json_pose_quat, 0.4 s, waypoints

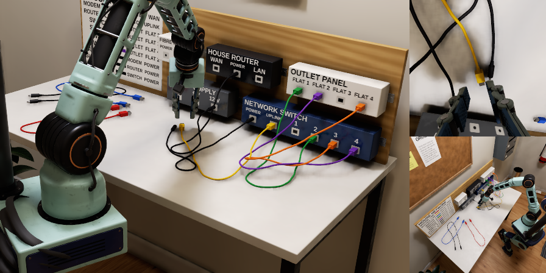R 505 331 865, 22 36 -91, -86 52 0, 32. Base. Camera -345 -1007 1492, 52 75 -41, 83 -55 4
{"arm": {"position": [0.505, 0.331, 0.865], "rotation": [0.190, -0.480, 0.850, 0.106], "gripper": 0.032}, "base": [0.000, 0.000, 0.000]}

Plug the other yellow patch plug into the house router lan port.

{"arm": {"position": [0.512, 0.351, 0.854], "rotation": [0.190, -0.462, 0.860, 0.105], "gripper": 0.023}}
